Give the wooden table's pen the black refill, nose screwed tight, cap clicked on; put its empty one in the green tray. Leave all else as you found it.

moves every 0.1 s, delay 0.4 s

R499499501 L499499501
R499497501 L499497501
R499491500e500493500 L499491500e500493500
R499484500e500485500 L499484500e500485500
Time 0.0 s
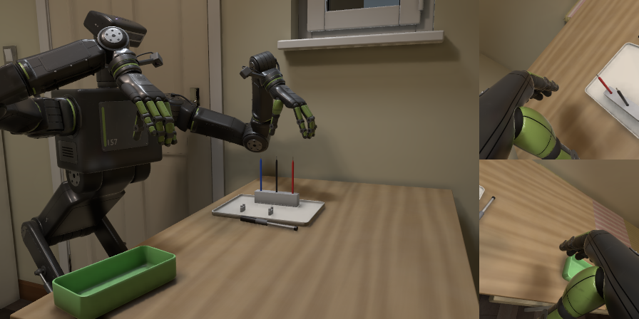C510 R455527472500600499575499434096t515488623i521606624m504606625r487607622l472604602e373507454 L536535547500600501424499565096t515512623i521394624m504394625r487393622l472396602e515544610

R499478501e500480500 L499478500e500480500
R499474501e501478500 L499474501e501477498
R500476501e501478500 L500475501e501478498
R499480501e500481500 L500479501e500481500
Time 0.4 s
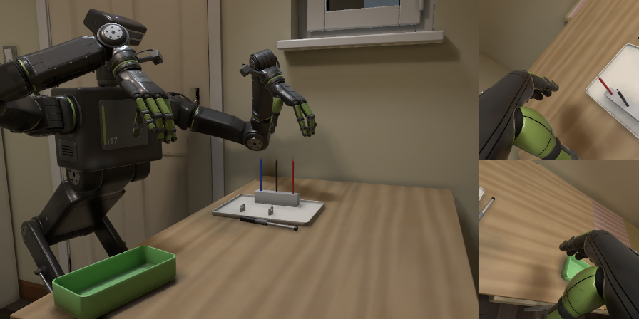C510 R455524472500600499575499434096t515488623i521606624m504606625r487607622l472604602e373505454 L536532547500600501424499565096t515512623i521394624m504394625r487393622l472396602e515542610

R499480500e500482500 L499480500e500481500
R499480500e500481500 L499480500e500481500
R499480501e500481500 L499480501e500481500
R499481501e500482500 L499481501e500482500
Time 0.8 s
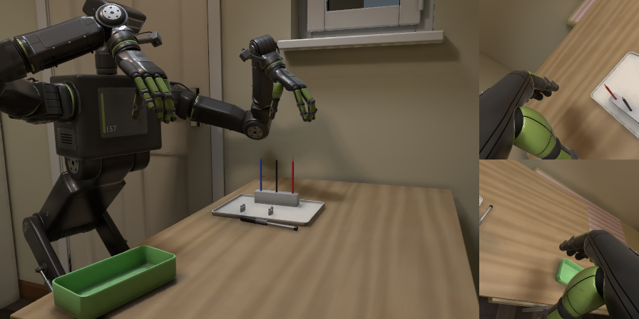C510 R455514472500600499575499434096t515488623i521606624m504606625r487607622l472604602e373496454 L536522547500600501424499565096t515512623i521394624m504394625r487393622l472396602e515533609

R499482501e500483500 L499482501e500483500
R499483500e500484500 L499482501e499484500
R499481500e500482500 L499481501e499482500
R499482501e500481500 L499482500e499482501
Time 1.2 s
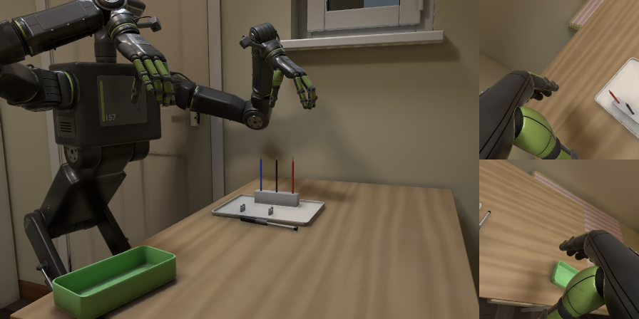C510 R455505472500600499575499434096t515488623i521606624m504606625r487607622l472604602e373487454 L536513547500600501424499565096t515512623i521394624m504394625r487393622l472396602e515524609

R499487501e499485499 L499488500e499486503
L499495501
hold
hold
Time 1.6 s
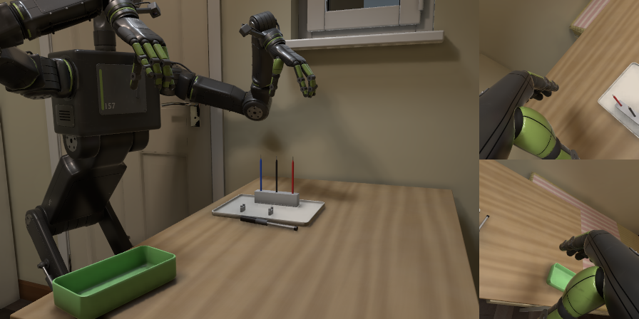C510 R455498472500600499575499434096t515488623i521606624m504606625r487607622l472604602e373480454 L536506547500600501424499565096t515512623i521394624m504394625r487393622l472396602e515516609

hold
hold
B500499501
B501494510
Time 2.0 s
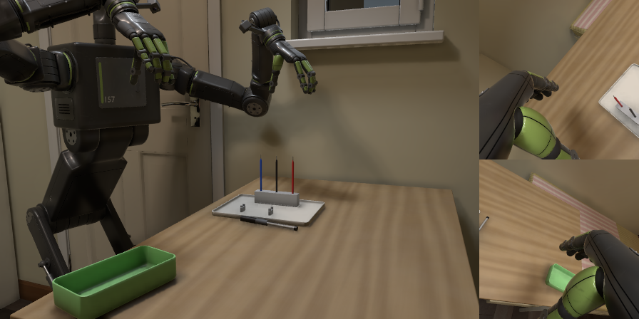C510 R455496472500600499575499434096t515488623i521606624m504606625r487607622l472604602e373476454 L536504547500600501424499565096t515512623i521394624m504394625r487393622l472396602e515513610

B504484524
B507473539
B509465552
B511459562
B513455568
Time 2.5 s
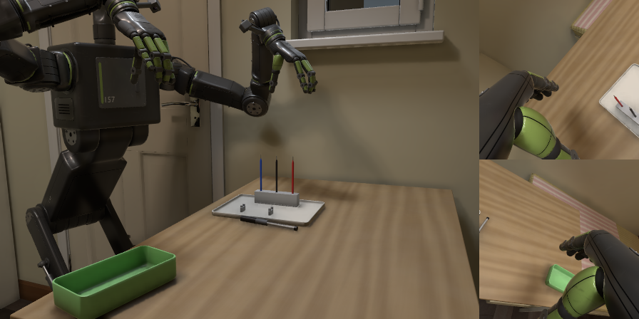C510 R457496472500600499577499436096t515488623i521606624m504606625r487607622l472604602e375476451 L536504549499600500423499563096t515512623i521394624m504394625r487393622l472396602e512513612

B513454570
B512455568
B511460560
B509467550
